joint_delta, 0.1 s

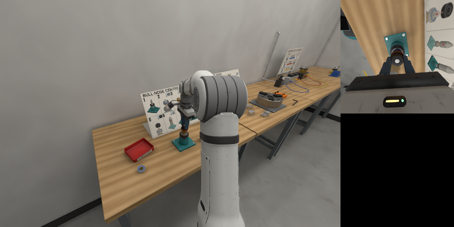R joints 11 23 91 0 67 70, 593 -99 144, 0 0 -100, 99 16 0, 33. Torso joints 455. Camera 11 129 609, 82 -20 -53, -24 -97 0

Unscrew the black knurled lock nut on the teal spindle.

R499501499498500217467
